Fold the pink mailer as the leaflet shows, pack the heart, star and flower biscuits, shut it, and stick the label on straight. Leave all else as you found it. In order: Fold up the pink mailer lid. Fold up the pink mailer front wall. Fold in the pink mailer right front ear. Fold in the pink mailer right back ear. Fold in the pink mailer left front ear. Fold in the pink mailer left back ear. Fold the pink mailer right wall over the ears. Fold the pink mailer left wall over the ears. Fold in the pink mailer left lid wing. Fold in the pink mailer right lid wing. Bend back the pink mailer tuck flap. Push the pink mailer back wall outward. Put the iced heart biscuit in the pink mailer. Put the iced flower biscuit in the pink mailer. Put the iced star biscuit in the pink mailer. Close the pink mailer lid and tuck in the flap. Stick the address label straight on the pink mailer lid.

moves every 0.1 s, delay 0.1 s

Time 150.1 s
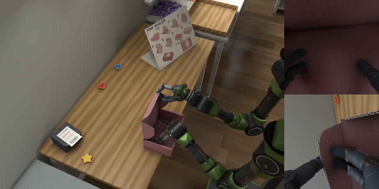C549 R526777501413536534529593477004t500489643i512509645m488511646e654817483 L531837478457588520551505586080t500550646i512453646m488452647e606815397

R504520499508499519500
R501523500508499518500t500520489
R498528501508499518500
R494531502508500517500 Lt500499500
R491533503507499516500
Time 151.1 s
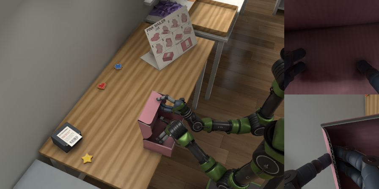C549 R525791501407491536488599493000t500493641i512506645m488508645e660817483 L531837479457588520551505586080t500549645i512453646m488452646e606815397

Rt500514493i500485492m500480488
hold
R499502500t500510496i500489495m500485492
R502497499499499497500t500503499i500497499m500496498
R504491498497500494500t500499500i500501500m500501500 Lt500500501
R507485497497500492500t500498500i500502500m500502500 Lm500504502
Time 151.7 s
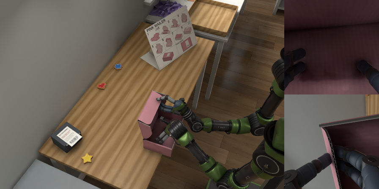C549 R525791501407492535489599493000t500493642i512507646m488509646e660817483 L531837478457588520551505586080t500549645i512453646m488452646e606815397

R508482497496500491500t500497500i500503500m500503500
R508481497496500491500t500496500i500506500m500505500
R507480497496500490500t500483502i500516501m500514501
R507479497495500488500t500475502i500519501m500517501
R510476495495500487500t500480503i500516501m500515501
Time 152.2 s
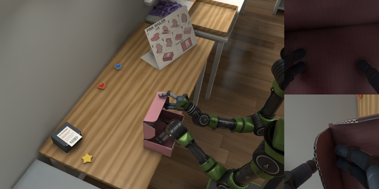C549 R528785500407506536501599488019t500481643i512517646m488518646e664818484 L531837478457588521551505586079t500549646i512453646m488452647e606815397

R519473491494499485500t500492501
R527471487494499485500 L500509499501500499500t500500499
R530474486495499486500t500502500i500502500 L499501500501499500500
R527479487496499488500 L497494501502497503500
R518487490 L491492505505493508500m500504501
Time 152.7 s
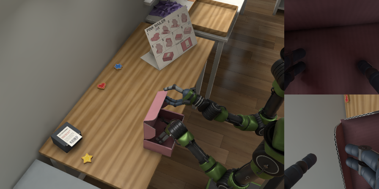C549 R536775497410525535519596480044t500468645i512529647m488529647e665818484 L531837478456588520551506586079t500549645i512453646m488452647e606815397

R510493494499499495500 L487492509507490513500
L484494511508488517500m500499499
L483495512507487518500m500497499
L480497513506489517500
L476498515505491514500
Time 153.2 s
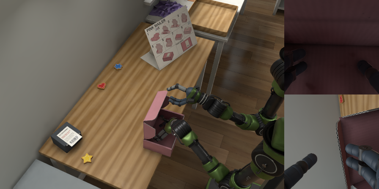C549 R540772495411531534525594479044t500469645i512530647m488530647e666818484 L525835482439577519537507593078t500549645i512453646m488454647e609816395

L473498515504495510500
L471499515503499506500
L471499514501501504500
L471499514501502502500
L471500514501502502500
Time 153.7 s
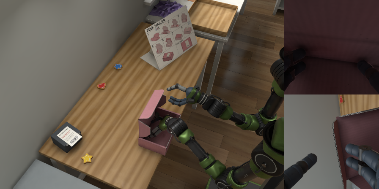C549 R540772495411531534525594479044t500469645i512530647m488530647e666818484 L514834488430569518532507595079t500549645i512452646m488452647e606815399

L471499514501502502500
L472499513501502502500
L476499512500502501500
L484500508
hold
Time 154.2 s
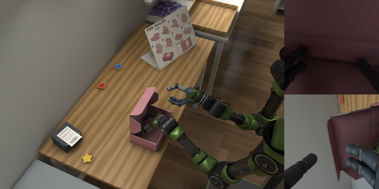C549 R540772495411531534525594479044t500469645i512530647m488530647e666818484 L503834493429567521534507594079t500549645i512452646m488452647e598812405

hold
L499499500
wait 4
L502499499
R502499499
hold
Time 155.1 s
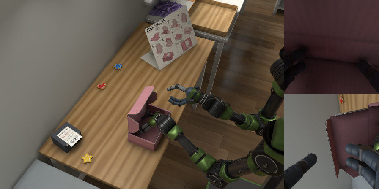C549 R540772495411531534525594479044t500469645i512530647m488530647e666818484 L501834494429567521535507594079t500549645i512452646m488452647e596811407

hold
hold
R500498501499501500500t500499500i500501500m500501500 L502499498t500498500i500501500
R496491507495506498500t500491500i500510500m500510500 L509494494499501495500t500497500i500502500m500501499
R491482516489511494500t500483500i500518500m500518500 L519486489497501491500t500493500i500505500m500504500
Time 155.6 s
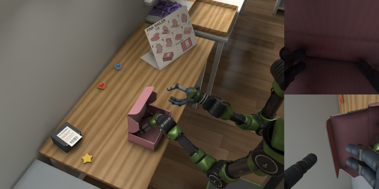C549 R540772496411532534525594478045t500468645i512530647m488530647e666818484 L502834493429567521535507594078t500548645i512453646m488452647e596811406

R485470527482513487500i500516500m500516500 L529472484496501487500t500499500i500501500m500501500
R481462535478512481500 L535461481496501486500t500501500
R481461533481506478500 L537451480495501488500
R485466527486500480500 L536448481495502492500
R491477517492497486500 L531453482493504500500
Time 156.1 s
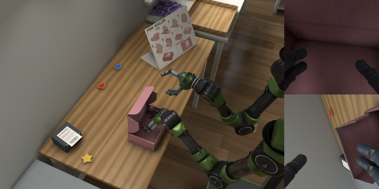C549 R533761507425556536538580454078t500452645i512547647m488547647e638813481 L513822488441578519537506593075t500546645i512454646m488454647e597811406

L525462483491506508500
L518472484489509517500
L512478484487512524500
L507481483483516532500
L504480481479519537500
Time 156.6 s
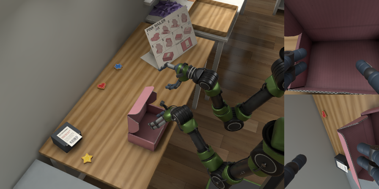C549 R532757510430564531546574451078t500452645i512547647m488547647e624808484 L521809481430570516544525586075t500547645i512454646m488454647e600812405

L501479480474521540500
L499478480471522540500
L497477480469523539500
L494476480466523538500
L491476480464523536500
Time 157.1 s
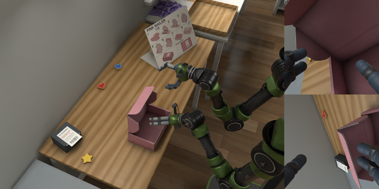C549 R532757510430564531546574451078t500452645i512547647m488547647e624808484 L520800474408533521539574554075t500547645i512454646m488454647e609816397

L489476480462523534500
L487476480459522531500
L485475481457522529500
L482474481455521526500
L480473482454520523500
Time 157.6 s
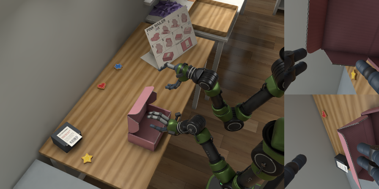C549 R532757510430564531546574451078t500452645i512547647m488547647e624808484 L515790466409509540508600497075t500547645i512454646m488454647e613817392

L477472483452519520500
L475471484451518517500
L473471484449517514500
L471470485448516510500
L468470485446514507500
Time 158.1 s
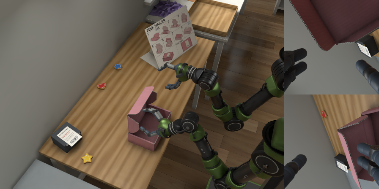C549 R532757510430564531546574451078t500452645i512547647m488547647e624808484 L505779460418519554477576439075t500547645i512454646m488454647e604815398

L465469487446513503500
L462470488448511500500
L461471490451510497500
L466475492459507496500
L473480494468505496500
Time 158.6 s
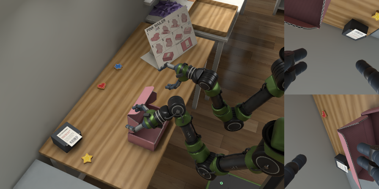C549 R532757510430564531546574451078t500452645i512547647m488547647e624808484 L491769455427553542462520409075t500547645i512454646m488454647e583804413

L484487497480503497500
hold
hold
hold
hold
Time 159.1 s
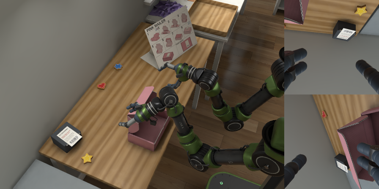C549 R532757510430564531546574451078t500452645i512547647m488547647e624808484 L485765454430565531460500409075t500547645i512454646m488454647e574796419

hold
B501498500
B505494500
B510488500
B515481500
B519473501
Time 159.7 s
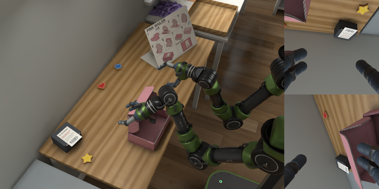C549 R531757513430564531546574451078t500452645i512547647m488547647e623808487 L484765457430564531460501409075t500547645i512454646m488454647e573796423

B524467501
B528462501
B532458500
B535453500
B538450501
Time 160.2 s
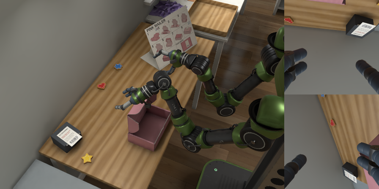C549 R525757538430564531546574451078t500452645i512547647m488547647e618808509 L479765481430564531460501408075t500547645i512454646m488454647e568796444

B540447501
B542445501
B543443501
B543443501
B542443500
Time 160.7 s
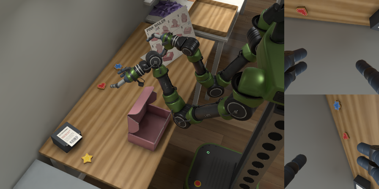C549 R516757573430564531547574451078t500452645i512547647m488547647e609808544 L470765517430564531460501408075t500547645i512454646m488454647e560796479

B541444500
B540446501
B539449501
B536453501
B533457501
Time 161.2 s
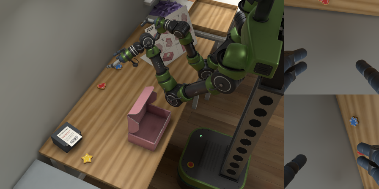C549 R508757609430564531547574451078t500452645i512547647m488547647e601808579 L462765552430564531460500408075t500547645i512454646m488454647e551796515

B529462501
B525467500
B520473500
B515479500
B511485500
